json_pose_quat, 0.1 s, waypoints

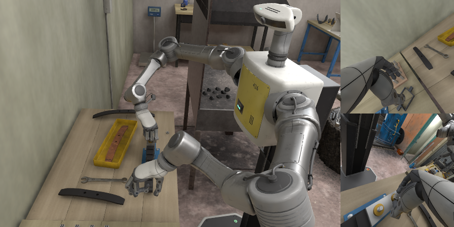R 472 -203 148, 0 0 -100, -35 94 0, 12, tips 16 31 122, 18 71 124, 7 47 80, -11 43 71. L 542 194 234, 0 0 -100, -98 18 0, 50, tips 13 -17 134, 26 -84 135, 7 -84 135, -11 -44 72. Base. Camera 624 850 939, -19 -83 -52, -98 19 5
{"right": {"position": [0.472, -0.203, 0.148], "rotation": [0.001, -0.180, 0.984, 0.000], "gripper": 0.012, "thumb": [0.016, 0.031, 0.122], "index": [0.018, 0.071, 0.124], "middle": [0.007, 0.047, 0.080], "ring": [-0.011, 0.043, 0.071]}, "left": {"position": [0.542, 0.194, 0.234], "rotation": [0.000, -0.641, 0.768, 0.000], "gripper": 0.050, "thumb": [0.013, -0.017, 0.134], "index": [0.026, -0.084, 0.135], "middle": [0.007, -0.084, 0.135], "ring": [-0.011, -0.044, 0.072]}, "base": [0.000, 0.000, 0.000]}

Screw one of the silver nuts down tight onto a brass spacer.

{"right": {"position": [0.472, -0.201, 0.148], "rotation": [0.001, -0.456, 0.890, 0.001], "thumb": [0.017, 0.033, 0.122], "index": [0.018, 0.069, 0.124]}, "left": {"position": [0.541, 0.195, 0.233], "rotation": [-0.004, -0.644, 0.765, 0.002], "middle": [0.007, -0.085, 0.135]}, "base": [0.000, 0.000, -0.001]}
